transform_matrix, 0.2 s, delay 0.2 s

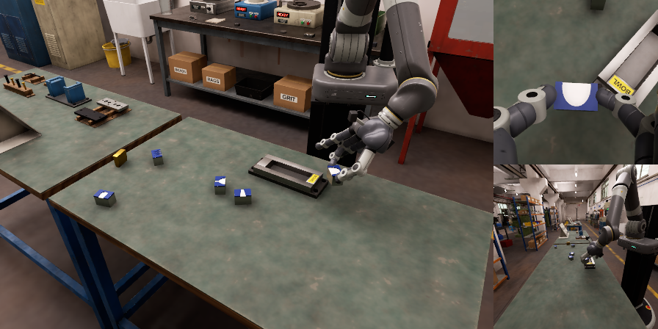R 535 -14 130, 19 -60 -78, -96 -29 -1, 43, tips 0 -34 176, 30 103 173, 0 33 178, -30 103 173. Camera 1383 -95 708, -81 -17 -56, -19 98 -2
matrix: 0.223 -0.956 0.190 0.535 -0.747 -0.293 -0.597 -0.014 0.626 -0.009 -0.780 0.130; gripper: 0.043; thumb: 0.000 -0.034 0.176; index: 0.030 0.103 0.173; middle: 0.000 0.033 0.178; ring: -0.030 0.103 0.173

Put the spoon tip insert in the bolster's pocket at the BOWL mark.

matrix: -0.191 -0.969 -0.156 0.472 -0.750 0.246 -0.613 -0.086 0.633 0.000 -0.774 0.118; gripper: 0.028; thumb: 0.000 -0.009 0.168; index: 0.030 0.109 0.170; middle: 0.000 -0.005 0.163; ring: -0.030 0.109 0.170
